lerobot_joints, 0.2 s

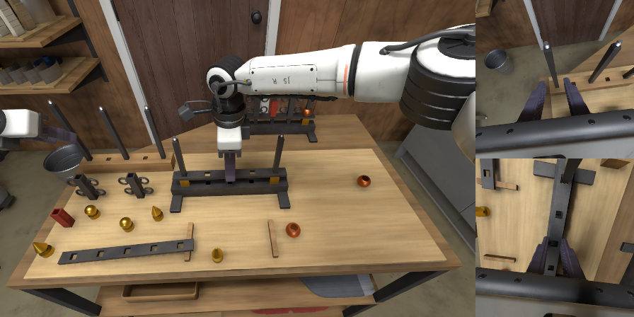R joints 98 4 -111 66 -73 75 -31, 528 -4 92, 0 1 -100, 100 0 0, 26. L joints 91 74 -94 101 -112 52 34, 595 417 170, 64 -1 -77, -1 -100 0, 39. Torso joints 360. Base. Head -3 46. Camera 151 -4 531, 69 -4 -72, -5 -100 0
{"right_j1.pos": 98.4, "right_j2.pos": 4.0, "right_j3.pos": -111.1, "right_j4.pos": 66.1, "right_j5.pos": -73.4, "right_j6.pos": 74.6, "right_j7.pos": -31.4, "right_grip.pos": 20, "left_j1.pos": 90.8, "left_j2.pos": 74.5, "left_j3.pos": -94.0, "left_j4.pos": 101.1, "left_j5.pos": -111.6, "left_j6.pos": 51.8, "left_j7.pos": 33.9, "left_grip.pos": 31, "t1.pos": 360.4, "forward.pos": 0.0, "left.pos": 0.0, "turn_left.pos": 0.0, "pan.pos": -3.0, "tilt.pos": 45.9}

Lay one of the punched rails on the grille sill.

{"right_j1.pos": 98.4, "right_j2.pos": 4.0, "right_j3.pos": -111.1, "right_j4.pos": 66.0, "right_j5.pos": -73.3, "right_j6.pos": 74.7, "right_j7.pos": -31.6, "right_grip.pos": 0, "left_j1.pos": 88.8, "left_j2.pos": 72.0, "left_j3.pos": -94.5, "left_j4.pos": 97.8, "left_j5.pos": -112.5, "left_j6.pos": 49.3, "left_j7.pos": 34.1, "left_grip.pos": 31, "t1.pos": 360.4, "forward.pos": -0.2, "left.pos": 0.0, "turn_left.pos": 0.0, "pan.pos": -2.9, "tilt.pos": 45.9}
